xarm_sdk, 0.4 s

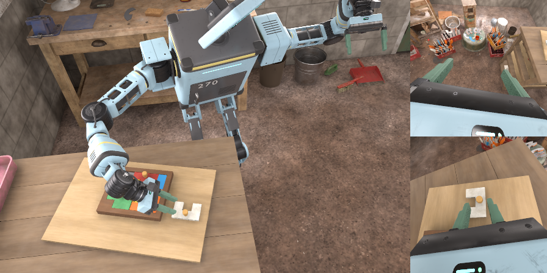R 608 -349 89, 23 70 -68, 94 -33 -2, 38. L 386 496 370, 75 -23 -62, -39 -91 -13, 110. Base. Camera 1222 -361 1078, -66 16 -74, 31 95 -6
right.set_servo_cartesian([608.1, -348.5, 89.4, -178.3, -47.3, 69.6])
right.set_gripper_position(297)
left.set_servo_cartesian([386.2, 495.9, 370.1, -168.1, -50.5, -32.2])
left.set_gripper_position(850)
base.move(0.0, 0.0, 0.0)

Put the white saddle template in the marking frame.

right.set_servo_cartesian([612.9, -339.3, 67.3, -178.7, -47.2, 69.1])
left.set_servo_cartesian([385.9, 495.8, 370.0, -168.1, -50.5, -32.2])
base.move(-0.1, -0.2, 0.0)
